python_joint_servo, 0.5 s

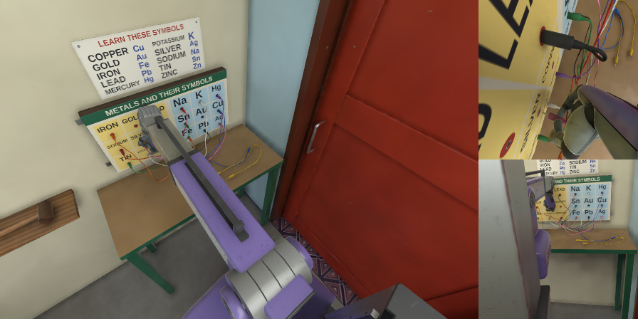R joints 8 91 164 8 -74 112, 785 -46 185, 53 59 -61, -20 -62 -76, 0, tips 17 37 104, 19 57 103, 7 32 69, -8 29 64, -17 31 57. Torso joints 656. Base. Camera 13 116 855, 48 -46 -74, -69 -72 0
arm.servo_j([0.137, 1.592, 0.164, 0.147, -1.299, 1.951])
arm.gripper.move(0.000)
arm.move_thumb(0.017, 0.037, 0.104)
arm.move_index(0.019, 0.057, 0.103)
arm.move_middle(0.007, 0.032, 0.069)
arm.move_ring(-0.008, 0.029, 0.064)
arm.move_little(-0.017, 0.031, 0.057)
torso.move(0.656)
base.move(0.000, 0.000, 0.000)

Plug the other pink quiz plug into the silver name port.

arm.servo_j([0.141, 1.584, 0.153, 0.155, -1.231, 1.924])
arm.move_thumb(0.018, 0.044, 0.100)
arm.move_index(0.020, 0.051, 0.100)
arm.move_middle(0.007, 0.033, 0.070)
arm.move_ring(-0.009, 0.029, 0.063)
arm.move_little(-0.016, 0.031, 0.057)
